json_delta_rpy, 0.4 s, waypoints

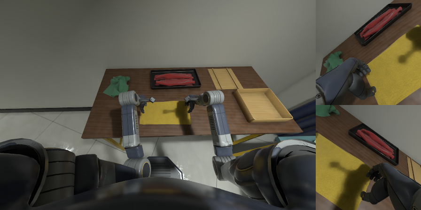R 466 -199 74, -15 12 -98, 99 9 -14, 46, tips 15 16 124, 21 77 126, 4 77 126, -13 78 122, -28 80 109. L 464 92 73, -14 -8 -99, -99 7 14, 46, tips 15 -16 124, 21 -77 126, 4 -77 125, -13 -78 122, -28 -80 110. Base. Head 0 57. Camera 103 -2 674, 54 0 -84, 0 -100 0

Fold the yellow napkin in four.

{"right": {"position": {"x": 13.6, "y": 14.8, "z": -40.3}, "rotation": {"roll": -4.8, "pitch": 3.8, "yaw": -3.9}, "thumb": {"thumb_x": -0.2, "thumb_y": 0.5, "thumb_z": 0.0}, "index": {"index_x": 0.0, "index_y": 0.2, "index_z": 0.0}, "middle": {"middle_x": 0.0, "middle_y": 0.1, "middle_z": 0.0}, "ring": {"ring_x": 0.0, "ring_y": 0.2, "ring_z": 0.0}, "little": {"little_x": -0.1, "little_y": 0.1, "little_z": 0.0}}, "left": {"position": {"x": 23.7, "y": -13.1, "z": -38.8}, "rotation": {"roll": 2.6, "pitch": 4.6, "yaw": 3.7}, "thumb": {"thumb_x": 0.2, "thumb_y": -0.6, "thumb_z": 0.0}, "index": {"index_x": -0.1, "index_y": 0.8, "index_z": 0.0}, "middle": {"middle_x": 0.0, "middle_y": -0.1, "middle_z": 0.0}, "ring": {"ring_x": 0.0, "ring_y": 0.4, "ring_z": 0.0}, "little": {"little_x": 0.1, "little_y": -0.2, "little_z": 0.0}}, "base": {"forward": 0.1, "left": 0.0, "turn_left": 0.0}}
